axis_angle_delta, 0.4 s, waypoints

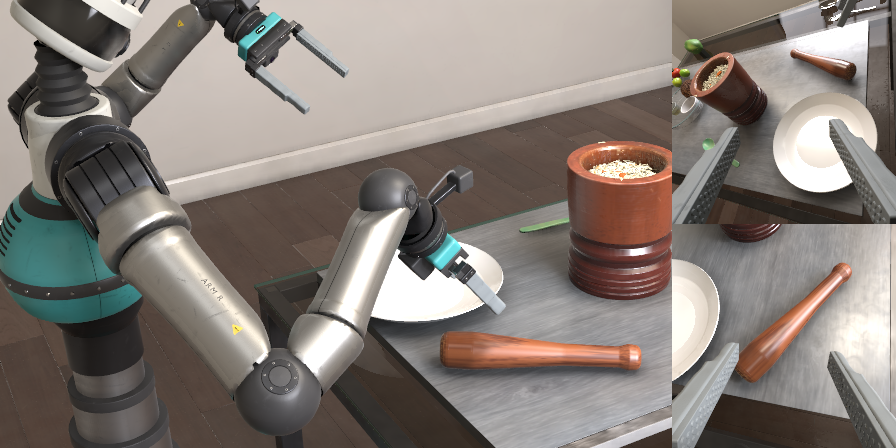R 444 -233 166, 60 19 -78, 12 -98 -15, 80. L 420 172 330, 47 -69 -54, -88 -29 -38, 80. Camera -196 -1341 878, 34 83 -43, 91 -41 -7

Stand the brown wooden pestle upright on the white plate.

right position: 5.2 1.4 -4.1; rotation: 0.09 0.53 -0.84 24.9
left position: 0.0 0.0 0.0; rotation: -0.74 0.19 -0.64 0.1
